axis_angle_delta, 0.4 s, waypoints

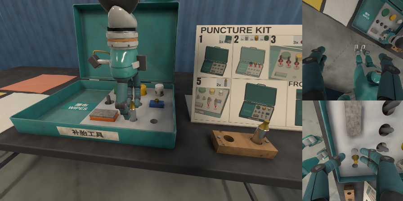R 480 -58 73, 3 -1 -100, 91 -42 3, 36, tips 0 -27 145, 12 26 147, -12 26 147. L 474 233 483, 0 0 -100, 0 -100 0, 126, tips 0 75 145, 12 -74 147, -12 -74 147. Base. Head -17 29. Camera 195 -27 248, 84 -26 -48, -30 -96 0

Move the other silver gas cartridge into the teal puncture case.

right position: -0.5 -0.6 5.5; gripper: 3.4; thumb: 0.0 0.1 0.0; index: 0.0 -0.2 0.0; middle: 0.0 -0.1 0.0
left position: 0.0 0.0 0.0
base: 0.0 0.0 0.0
